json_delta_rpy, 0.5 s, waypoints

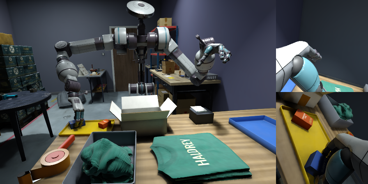R 518 -502 30, 10 -18 -98, 87 49 0, 49, tips 22 23 153, 30 92 154, 5 92 154. L 660 310 412, 50 -58 -65, -85 -46 -25, 119, tips 21 13 152, 30 -130 154, 6 -130 154. Base. Camera 1473 -172 473, -96 8 -26, 9 100 -3

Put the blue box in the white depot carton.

{"right": {"position": {"x": 4.9, "y": 16.7, "z": 54.3}, "rotation": {"roll": 0.1, "pitch": 0.2, "yaw": 0.6}, "grip": 0.28, "thumb": {"thumb_x": 0.9, "thumb_y": 13.4, "thumb_z": -1.9}, "index": {"index_x": -0.1, "index_y": -9.0, "index_z": -1.7}, "middle": {"middle_x": 0.0, "middle_y": -4.9, "middle_z": -1.0}}, "left": {"position": {"x": 0.0, "y": 0.0, "z": 0.2}, "rotation": {"roll": 0.2, "pitch": 0.2, "yaw": 0.1}}, "base": {"forward": -0.4, "left": 0.0, "turn_left": 0.0}}
